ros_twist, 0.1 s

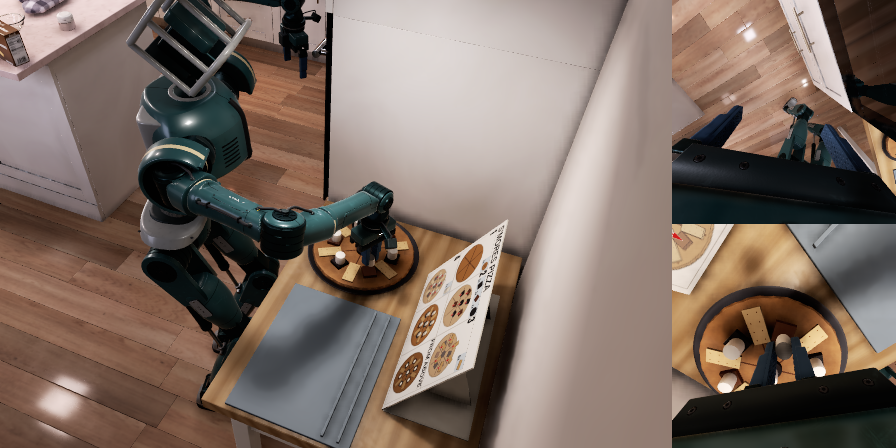R 495 -172 75, -1 0 -100, -74 -68 1, 21. L 221 444 264, 1 0 -100, 52 -85 0, 110. Base. Camera 459 -1181 1176, -4 71 -70, 100 8 3

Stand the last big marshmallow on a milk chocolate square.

right_twist: {linear: {x: -0.002, y: 0.001, z: -0.067}, angular: {x: 0.00, y: 0.00, z: 0.00}}
right_gripper: {position: 0.019}
left_twist: {linear: {x: 0.000, y: 0.000, z: 0.000}, angular: {x: 0.00, y: 0.00, z: 0.00}}
left_gripper: {position: 0.110}
cmd_vel: {linear: {x: 0.000, y: 0.000}, angular: {z: 0.00}}
